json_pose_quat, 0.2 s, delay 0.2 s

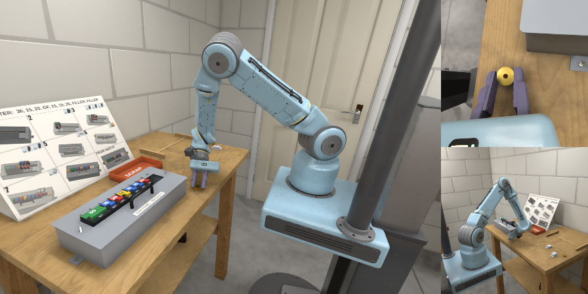R 429 175 917, -21 69 -70, 96 29 0, 24. Camera 104 747 1325, 35 -86 -37, -91 -40 6
{"arm": {"position": [0.429, 0.175, 0.917], "rotation": [0.314, -0.551, -0.738, -0.232], "gripper": 0.024}}

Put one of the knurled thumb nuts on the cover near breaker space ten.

{"arm": {"position": [0.429, 0.175, 0.948], "gripper": 0.000}}
